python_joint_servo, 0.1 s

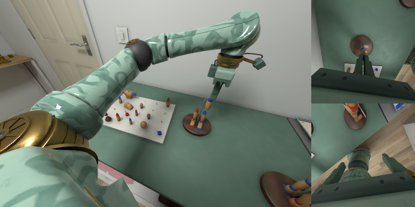R joints 135 44 -81 124 -100 126 -139, 379 -161 263, 0 0 -100, 0 -100 0, 110. L joints 117 30 -84 80 144 -129 29, 596 169 189, -1 -1 -100, -93 -36 1, 5. Torso joints 181. Base. Head 48 40. Camera 198 63 441, 51 57 -64, 74 -67 0
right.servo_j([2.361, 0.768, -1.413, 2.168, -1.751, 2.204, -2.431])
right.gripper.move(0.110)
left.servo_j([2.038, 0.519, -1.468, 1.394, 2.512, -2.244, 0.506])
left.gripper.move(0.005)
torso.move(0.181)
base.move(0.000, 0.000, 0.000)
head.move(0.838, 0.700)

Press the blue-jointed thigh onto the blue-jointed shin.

left.servo_j([2.018, 0.532, -1.464, 1.416, 2.489, -2.229, 0.502])
left.gripper.move(0.000)
